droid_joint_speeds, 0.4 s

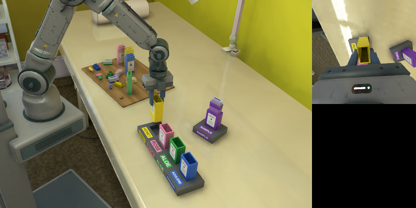R joints 48 21 3 111 -1 47 -111, 380 -328 152, 1 -1 -100, 92 -40 1, 34. Torso joints 514. Base. Camera -377 -1025 886, 59 55 -59, 70 -71 4

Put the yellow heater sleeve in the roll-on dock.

[0.15, 0.07, -0.02, -0.01, -0.01, -0.06, -0.25, 0.72, 0.000, 0.000, 0.000, 0.000]
